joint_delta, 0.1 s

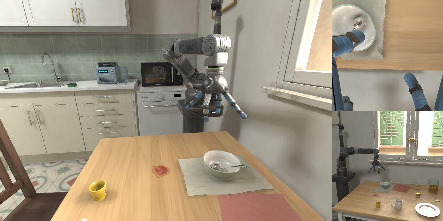R joints 52 55 77 77 127 -86 64, 575 -89 198, 2 2 -100, -72 70 0, 89, tips 0 -53 147, 112 0 131, 0 53 147, -112 0 131. Camera 1134 -324 401, -95 9 -30, 10 99 -2

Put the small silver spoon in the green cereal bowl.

R525477512530513487506501t500500500i503500497m500500500r497500497
